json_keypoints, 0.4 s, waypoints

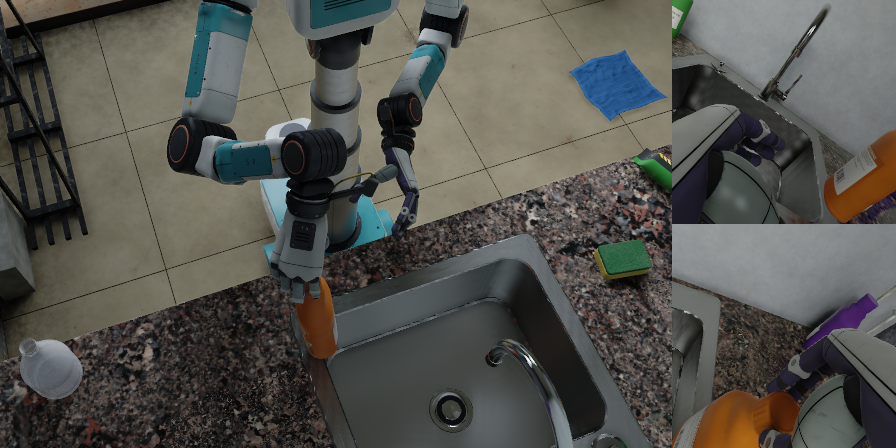R 576 -264 1201, 1 0 -100, 86 -52 1, 30, tips 14 24 122, 27 67 123, 5 71 124, -12 62 120, -28 63 108. L 420 -78 1043, 44 -86 -26, -89 -46 0, 87, tips 15 4 122, 21 -98 121, 4 -99 123, -12 -100 120, -28 -98 100. Camera 1021 -416 2249, -44 19 -88, 35 94 2
{"right": {"points": [574.9, -264.5, 1320.9, 555.1, -251.6, 1200.6, 597.6, -277.1, 1201.1], "thumb": [13.6, 24.5, 121.6], "index": [26.8, 66.8, 123.3], "middle": [5.4, 71.3, 124.0], "ring": [-12.3, 61.6, 119.8], "little": [-27.7, 63.5, 107.9]}, "left": {"points": [367.0, 25.2, 1074.1, 372.7, -102.4, 1043.0, 467.9, -53.2, 1043.0], "thumb": [14.8, 3.6, 121.9], "index": [21.2, -97.8, 120.5], "middle": [4.0, -99.3, 123.2], "ring": [-12.5, -99.8, 119.5], "little": [-28.3, -97.9, 100.3]}}

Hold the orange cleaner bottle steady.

{"right": {"points": [538.8, -231.7, 1323.3, 527.7, -219.7, 1203.2, 551.2, -244.6, 1203.4], "thumb": [22.5, 67.6, 98.6], "index": [19.9, 37.4, 112.3], "middle": [4.4, 52.3, 117.0]}, "left": {"points": [382.2, -3.8, 1065.6, 387.7, -131.5, 1034.5, 483.3, -82.0, 1034.5], "thumb": [15.0, 4.0, 121.9], "index": [21.3, -97.9, 120.5], "middle": [4.0, -99.7, 123.1], "ring": [-12.6, -100.6, 119.4], "little": [-28.4, -98.5, 100.4]}}
